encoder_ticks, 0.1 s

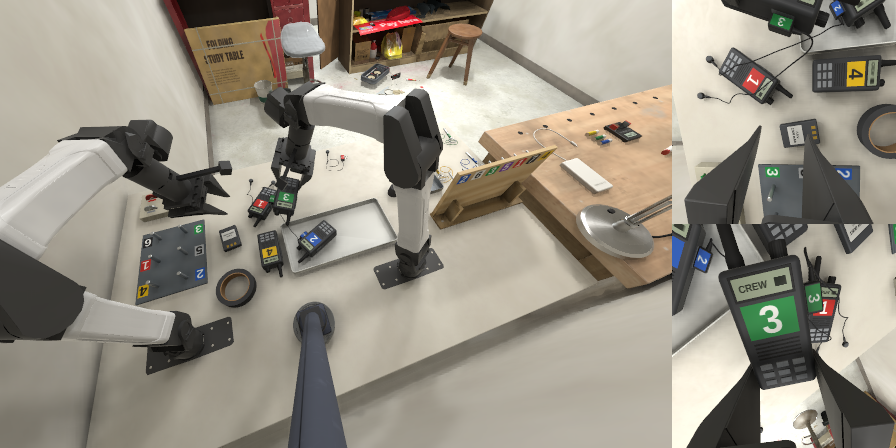R joints 32 18 85 60 83 56, 369 -39 927, 19 26 -95, 36 88 31, 58. L joints 16 -2 103 68 77 91, 333 135 956, 12 -27 -96, -94 27 -20, 48. Camera -95 -22 1430, 49 -17 -85, -33 -94 0
2414,2250,3011,2734,2993,2685,58,2235,2024,3221,2817,2927,3080,48

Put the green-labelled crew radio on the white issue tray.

2390,2182,3094,2760,3004,2735,48,2168,2007,3225,2849,2917,3011,48
